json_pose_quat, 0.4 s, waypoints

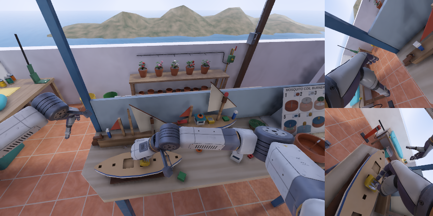R 466 33 111, 34 1 -94, 0 100 1, 0, tips 15 35 121, 17 54 122, 7 43 67, -10 40 59, -21 37 58. L 618 350 196, -1 32 -95, -100 -2 1, 96, tips 15 12 123, 21 -106 124, 4 -106 125, -13 -107 122, -28 -104 102. Base. Camera 135 -11 642, 78 -11 -61, -13 -99 0
{"right": {"position": [0.466, 0.033, 0.111], "rotation": [0.175, -0.001, 0.985, 0.005], "gripper": 0.000, "thumb": [0.015, 0.035, 0.121], "index": [0.017, 0.054, 0.122], "middle": [0.007, 0.043, 0.067], "ring": [-0.010, 0.040, 0.059], "little": [-0.021, 0.037, 0.058]}, "left": {"position": [0.618, 0.350, 0.196], "rotation": [0.111, -0.703, 0.692, 0.119], "gripper": 0.096, "thumb": [0.015, 0.012, 0.123], "index": [0.021, -0.106, 0.124], "middle": [0.004, -0.106, 0.125], "ring": [-0.013, -0.107, 0.122], "little": [-0.028, -0.104, 0.102]}, "base": [0.000, 0.000, 0.000]}

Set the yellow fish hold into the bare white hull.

{"right": {"position": [0.466, 0.032, 0.107], "rotation": [0.171, 0.001, 0.985, 0.002], "gripper": 0.009, "thumb": [0.015, 0.026, 0.122], "index": [0.017, 0.065, 0.123], "middle": [0.007, 0.043, 0.068], "ring": [-0.010, 0.040, 0.060], "little": [-0.020, 0.038, 0.057]}, "left": {"position": [0.619, 0.350, 0.196]}}
